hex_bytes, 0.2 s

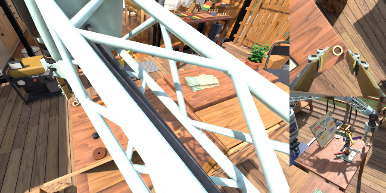R -399 554 590, 0 100 0, -94 0 35, 58. Base. Camera 617, 2 68 74, 100 -3 0

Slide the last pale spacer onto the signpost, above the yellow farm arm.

8057F4882800800800AB6800800800
